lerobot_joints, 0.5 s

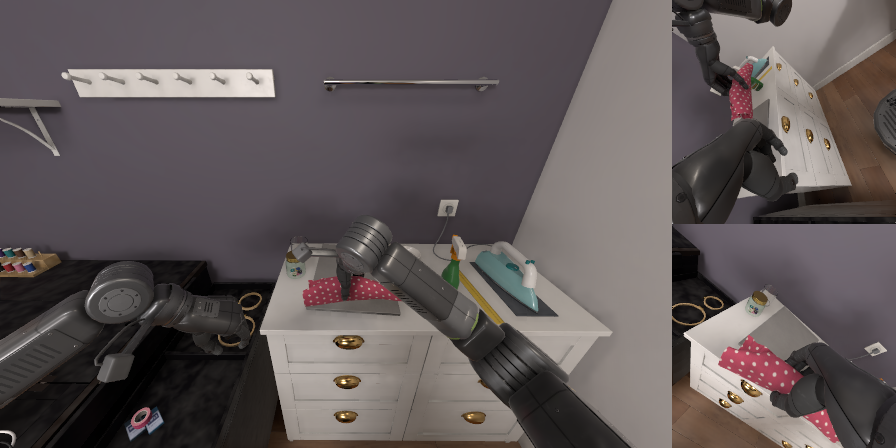R joints 68 10 -52 100 34 -107 53, 505 0 440, 0 0 -100, 99 11 0, 25, tips 18 32 125, 21 72 126, 4 71 125, -13 68 122, -28 75 109. L joints 41 65 -28 124 89 -74 -28, 384 234 393, 16 5 -99, -32 95 0, 17, tips 15 -24 124, 15 -69 125, 6 -43 74, -10 -40 66, -22 -40 60. Torso joints 327. Base. Camera 95 6 821, 89 4 -45, 4 -100 0
{"right_j1.pos": 68.4, "right_j2.pos": 10.3, "right_j3.pos": -51.5, "right_j4.pos": 100.4, "right_j5.pos": 33.6, "right_j6.pos": -106.7, "right_j7.pos": 53.2, "right_grip.pos": 26, "right_thumb_x.pos": 18.2, "right_thumb_y.pos": 31.6, "right_thumb_z.pos": 125.2, "right_index_x.pos": 21.0, "right_index_y.pos": 72.2, "right_index_z.pos": 125.5, "right_middle_x.pos": 3.8, "right_middle_y.pos": 71.3, "right_middle_z.pos": 125.1, "right_ring_x.pos": -12.9, "right_ring_y.pos": 68.2, "right_ring_z.pos": 121.7, "right_little_x.pos": -27.7, "right_little_y.pos": 74.9, "right_little_z.pos": 109.4, "left_j1.pos": 41.1, "left_j2.pos": 65.3, "left_j3.pos": -28.5, "left_j4.pos": 124.1, "left_j5.pos": 89.1, "left_j6.pos": -74.4, "left_j7.pos": -27.5, "left_grip.pos": 18, "left_thumb_x.pos": 15.2, "left_thumb_y.pos": -24.1, "left_thumb_z.pos": 124.3, "left_index_x.pos": 15.0, "left_index_y.pos": -68.8, "left_index_z.pos": 125.1, "left_middle_x.pos": 6.3, "left_middle_y.pos": -43.2, "left_middle_z.pos": 74.2, "left_ring_x.pos": -10.0, "left_ring_y.pos": -40.3, "left_ring_z.pos": 66.0, "left_little_x.pos": -21.8, "left_little_y.pos": -39.5, "left_little_z.pos": 59.6, "t1.pos": 326.7, "forward.pos": 0.0, "left.pos": 0.0, "turn_left.pos": 0.0}

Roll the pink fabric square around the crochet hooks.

{"right_j1.pos": 68.5, "right_j2.pos": 10.3, "right_j3.pos": -51.5, "right_j4.pos": 100.2, "right_j5.pos": 33.6, "right_j6.pos": -106.6, "right_j7.pos": 53.1, "right_grip.pos": 25, "right_thumb_x.pos": 18.1, "right_thumb_y.pos": 33.0, "right_thumb_z.pos": 124.8, "right_index_x.pos": 21.0, "right_index_y.pos": 71.7, "right_index_z.pos": 125.3, "right_middle_x.pos": 3.8, "right_middle_y.pos": 70.9, "right_middle_z.pos": 125.8, "right_ring_x.pos": -12.9, "right_ring_y.pos": 67.1, "right_ring_z.pos": 121.7, "right_little_x.pos": -27.1, "right_little_y.pos": 75.5, "right_little_z.pos": 109.7, "left_j1.pos": 41.2, "left_j2.pos": 65.2, "left_j3.pos": -28.6, "left_j4.pos": 124.0, "left_j5.pos": 89.1, "left_j6.pos": -74.4, "left_j7.pos": -27.6, "left_grip.pos": 18, "left_thumb_x.pos": 15.3, "left_thumb_y.pos": -23.6, "left_thumb_z.pos": 124.2, "left_index_x.pos": 14.7, "left_index_y.pos": -69.1, "left_index_z.pos": 125.1, "left_middle_x.pos": 5.9, "left_middle_y.pos": -43.4, "left_middle_z.pos": 73.4, "left_ring_x.pos": -10.0, "left_ring_y.pos": -40.3, "left_ring_z.pos": 65.7, "left_little_x.pos": -21.1, "left_little_y.pos": -39.3, "left_little_z.pos": 58.9, "t1.pos": 326.7, "forward.pos": 9.5, "left.pos": 1.4, "turn_left.pos": -0.1}
